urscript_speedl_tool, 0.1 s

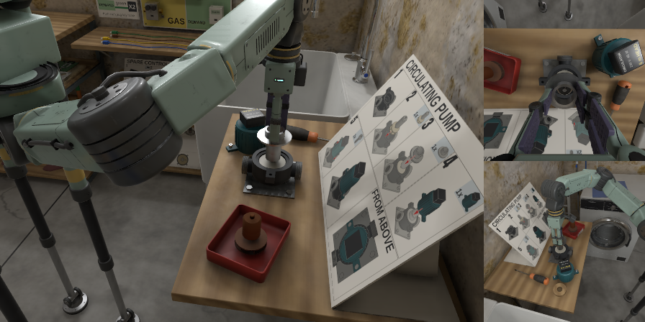R 78 377 628, 0 100 0, 14 0 99, 40. Base. Camera 511, 1 60 80, 100 -2 0

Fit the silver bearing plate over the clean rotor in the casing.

speedl(in_tool([0.000, 0.001, 0.014, 0.00, 0.00, 0.00]), a=5)
rq_move(194)
set_base([0.000, 0.000, 0.00])
